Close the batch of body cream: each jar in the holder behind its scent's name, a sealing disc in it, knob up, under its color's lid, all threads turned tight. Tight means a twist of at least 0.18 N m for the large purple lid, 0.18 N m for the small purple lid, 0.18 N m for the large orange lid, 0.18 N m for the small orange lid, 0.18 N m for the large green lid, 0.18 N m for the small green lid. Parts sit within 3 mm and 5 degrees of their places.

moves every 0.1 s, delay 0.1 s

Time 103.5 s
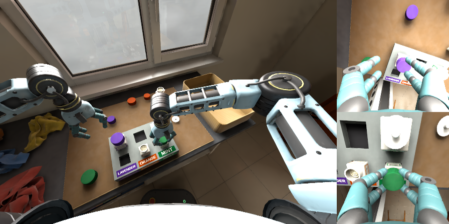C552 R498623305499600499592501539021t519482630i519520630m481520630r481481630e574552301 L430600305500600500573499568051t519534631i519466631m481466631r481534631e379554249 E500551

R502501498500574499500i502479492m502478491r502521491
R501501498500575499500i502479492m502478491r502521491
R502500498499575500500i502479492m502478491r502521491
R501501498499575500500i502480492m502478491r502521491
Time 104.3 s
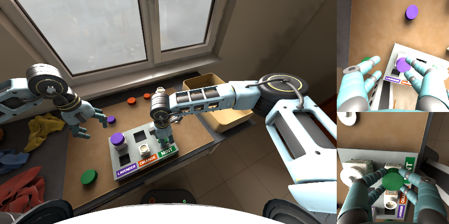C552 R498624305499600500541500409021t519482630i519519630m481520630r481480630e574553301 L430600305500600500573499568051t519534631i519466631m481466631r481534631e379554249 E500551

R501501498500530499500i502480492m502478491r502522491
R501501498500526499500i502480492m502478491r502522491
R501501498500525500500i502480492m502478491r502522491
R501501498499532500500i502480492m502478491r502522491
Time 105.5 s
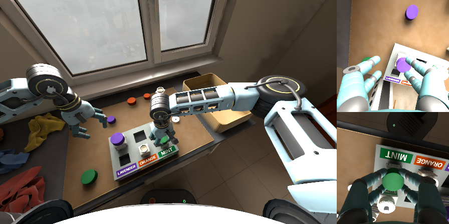C552 R498624305500600500418500443021t519482630i519519630m481520630r481480630e574555301 L430600305500600500573499568051t519534631i519466631m481466631r481534631e379554249 E500551

R501501498500525500500i502480492m502478491r502522491
R501501498500521500500i502480492m502478491r502522491
Ri502480492m502478491r502522491
R501501499499507501500i502480492m502478491r502522491
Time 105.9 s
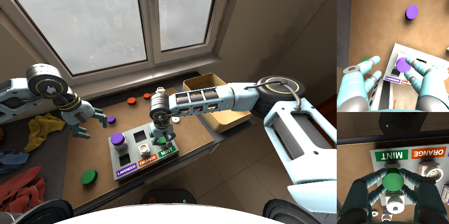C552 R498624305500600500406500466021t519482630i519519630m481520630r481480630e574555301 L430600305500600500573499568051t519534631i519466631m481466631r481534631e379554249 E500551

Ri502480492m502478491r502522491
Ri502480492m502478491r502522491
R501501498500500500500i502480492m502478491r502522491
Ri502479492m502478491r502522491
Ri502480492m502478491r502522491
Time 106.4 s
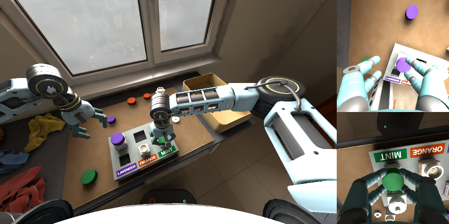C552 R498624305499600499405499470021t519482630i519520630m481520630r481480630e574555301 L430600306500600500573499568051t519534631i519466631m481466631r481534631e379554249 E500551

Ri502480492m502478491r502522491
R501499499t499507498i501489496m501489496r501511496
Rt500499500i500499500m500499500r500499500
R501499498500488500500t500498500i500502500m500502500r500498500
R501499498500467500500t500496500i500504500m500504500r500496500
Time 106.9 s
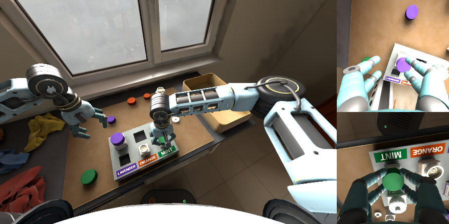C552 R498624305500600500405500470023t519481631i519521630m481521630r481479630e574555301 L430600305500600500573499568051t519534631i519466631m481466631r481534631e379554249 E500551

R501500498500447500500t500493500i500505500m500505500r500495500
R501500499500434501500t500493500i500506500m500506500r500494500
R500500499500429501500i500503500r500497500
R500499500500427501500t500499500m500501500
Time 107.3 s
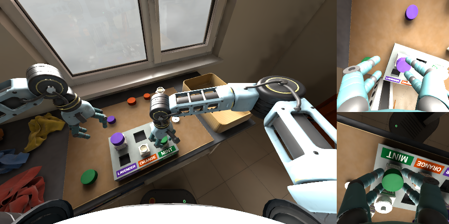C552 R498624305500600499432499426037t519473631i519527630m481527630r481473631e574555301 L430600306500600500573499568051t519534631i519466631m481466631r481534631e379554249 E500551

R500499499501427500500i500500501m500499501
R501499499501426500500
R501500499501426500500
R501500499500426500500
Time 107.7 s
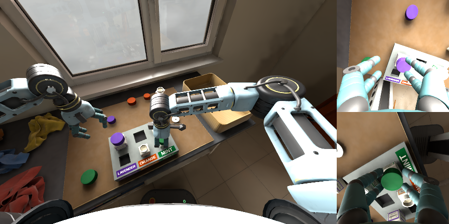C552 R498624305500600500504500400038t519473631i519527631m481527631r481473631e573555301 L430600306500600500573499568051t519534631i519466631m481466631r481534631e379554249 E500551

R501500499500427501500
R501499499500427501500
R501499499501427501500e500497501
R501499499501426500500
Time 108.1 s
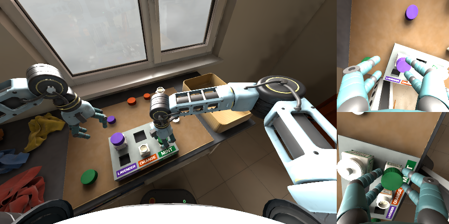C552 R498624305500600499566500425038t519473631i519527631m481527631r481473631e574555301 L430600306500600500573499568051t519534631i519466631m481466631r481534631e379554249 E500551

R501500499501426500500
R501500499500426500500
R501500499500427500500
R501499499500427500500
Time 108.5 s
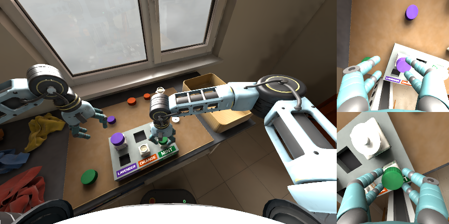C552 R498624305500600500600500503038t519473631i519527631m481527631r481473631e573554301 L430601306500600500573499568051t519534631i519466631m481466631r481534631e379554249 E500551

R501499499500427501500
R501499499500426501500
R501500500500438501500
R501500500501459500500
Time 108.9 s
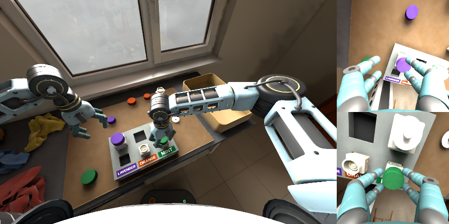C552 R498624305500600499570501572038t519473631i519527631m481527631r481473631e573554301 L430600306500600500573499568051t519534631i519466631m481466631r481534631e379554249 E500551

R501500500501479500500
hold
hold
hold
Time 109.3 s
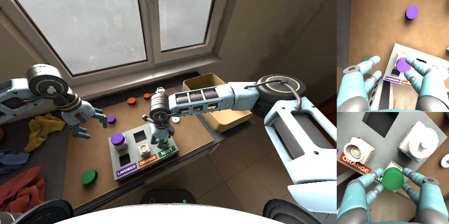C552 R498624305500600500549500587038t519473631i519527631m481527631r481473631e573554301 L430600306500600500573499568051t519534631i519466631m481466631r481534631e379554249 E500551

hold
R501499499500501500500t500504501i500494500m500494500r500504501
R501499499500503500500
R501499499500507500500t500505500i500494499m500494499r500504500
R501500499500512500500t500506500i500499500m500494500r500505500
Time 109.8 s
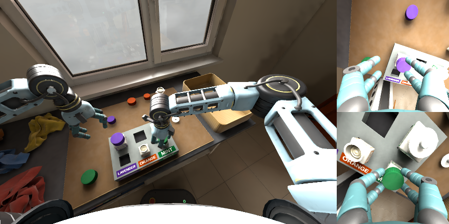C552 R498624305500600500549500587031t519476632i519523631m481523631r481476631e573554301 L430600306500600500573499568051t519534631i519466631m481466631r481534631e379554249 E500551

R501500498500523500500t500501500m500499500r500505500
R501501498500539500500r500505500
R501502498500554500500r500502500
R501502499500563500500t500511497i500486496m500485495r500512496
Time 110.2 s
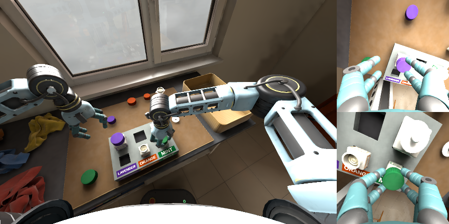C552 R498624305500600500571500571029t519478632i519523631m481523632r481480631e573554301 L430601305500600500573499568051t519534631i519466631m481466631r481534631e379554249 E500551

R501502499500567500500t500520492i500473489m500472488r500524489
R501501499500568500500t499525488i500464481m500465481r500533482
R501501499500568500500t499523489i500466482m500467483
R501500499500568500500t499522490
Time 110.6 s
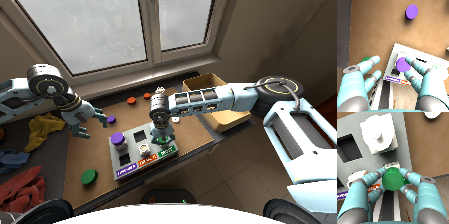C552 R498625305500600500600500509023t520482630i519520631m481518630r481482630e573555301 L430601305500600500573499568051t519534631i519466631m481466631r481534631e379554249 E500551

R501501499500568500500m500468483
R501501499500568500500
R502500499500568500500
R502500499500568500500
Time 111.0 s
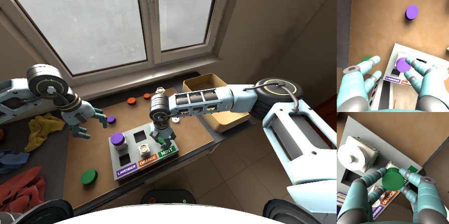C552 R498625305500600500581500441022t520482630i519520631m481518630r481482630e574557301 L430601305500600500573499568051t519534631i519466631m481466631r481534631e379554249 E500551

R502501498500568500500
R502501498500569500500
R502501498500564500500
R502501498499556500500
